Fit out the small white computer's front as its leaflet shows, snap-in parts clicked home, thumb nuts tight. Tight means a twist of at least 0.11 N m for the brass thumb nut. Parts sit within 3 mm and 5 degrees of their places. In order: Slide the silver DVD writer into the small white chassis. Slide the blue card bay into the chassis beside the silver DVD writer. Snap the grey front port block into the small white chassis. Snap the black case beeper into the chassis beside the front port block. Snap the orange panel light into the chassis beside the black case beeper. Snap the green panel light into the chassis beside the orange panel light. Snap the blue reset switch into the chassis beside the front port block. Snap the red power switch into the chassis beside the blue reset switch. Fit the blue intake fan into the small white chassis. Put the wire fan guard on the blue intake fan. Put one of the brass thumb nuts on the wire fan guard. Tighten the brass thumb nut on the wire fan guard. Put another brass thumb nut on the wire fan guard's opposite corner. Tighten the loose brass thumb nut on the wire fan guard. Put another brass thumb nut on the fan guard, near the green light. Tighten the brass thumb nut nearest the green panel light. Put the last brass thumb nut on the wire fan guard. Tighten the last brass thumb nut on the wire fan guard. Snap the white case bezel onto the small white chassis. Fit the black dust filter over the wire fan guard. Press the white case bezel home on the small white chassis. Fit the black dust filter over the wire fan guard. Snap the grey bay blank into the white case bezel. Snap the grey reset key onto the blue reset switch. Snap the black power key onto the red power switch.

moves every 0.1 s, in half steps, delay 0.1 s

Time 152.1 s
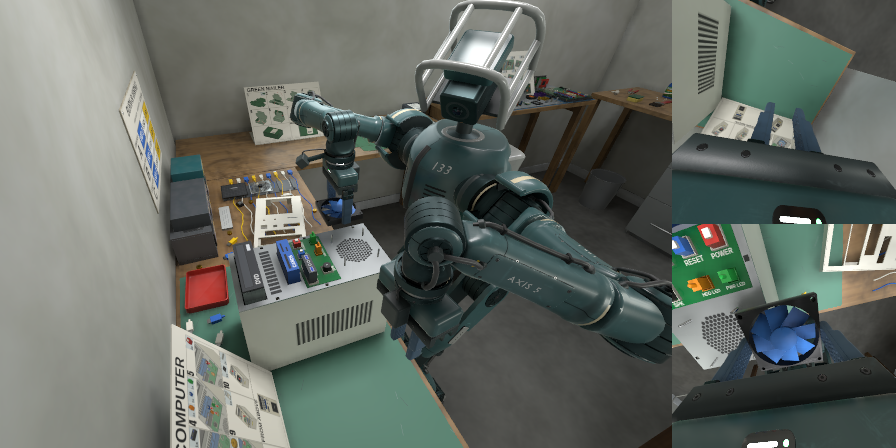C537 R502616415501600501465499594091e478578487 L526610319500600500548500412027e596582312

R536468403
R530486418
R523506437
R513528463
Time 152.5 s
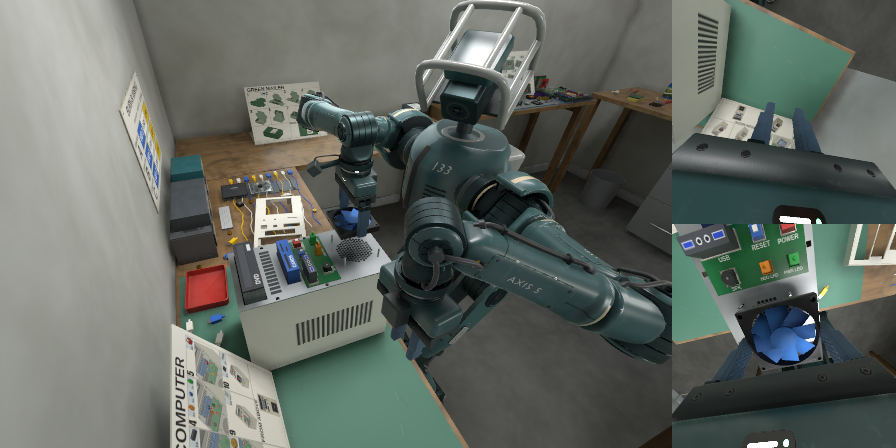C537 R509611397500600501464499593091e485573467 L526610319500600500548500412027e596582312

R504540484
R500530497
hold
hold
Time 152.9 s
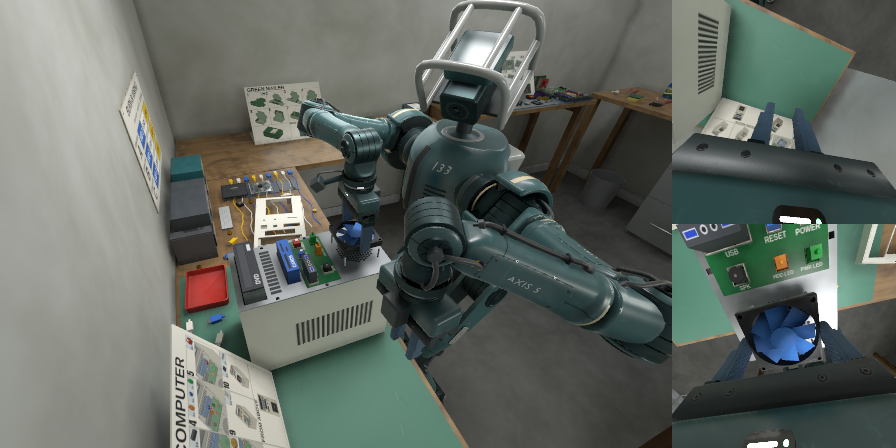C537 R510617393500600500464500593091e486575462 L526610319500600500548500412027e596582312

hold
R500510500
R500520500
R500524500
R499518499
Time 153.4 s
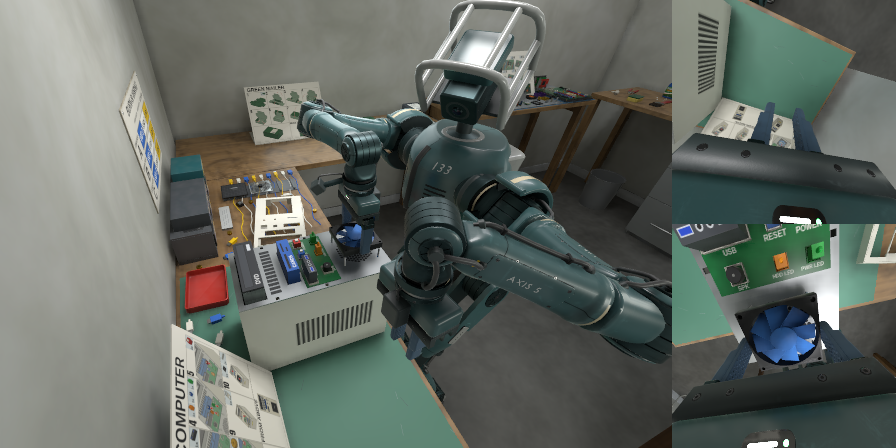C537 R510619393500600501464500593091e485576462 L526610319500600500548500412027e596582312

R500512500
hold
hold
hold
